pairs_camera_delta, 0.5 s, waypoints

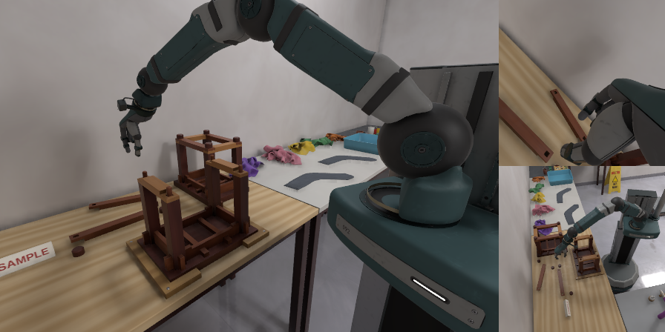R -366 -49 753, -5 96 28, -79 -21 58, 26, tips 15 18 125, 15 76 125, 6 43 74. Base. Camera 1267, 0 -94 -33

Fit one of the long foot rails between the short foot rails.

position x=+0 y=+0 z=+1 grip=+1 thumb thumb_x=+0 thumb_y=+0 thumb_z=+0 index index_x=+0 index_y=+0 index_z=+0 middle middle_x=+0 middle_y=+1 middle_z=-1 | base forward=+128 left=-17 turn_left=-16.0
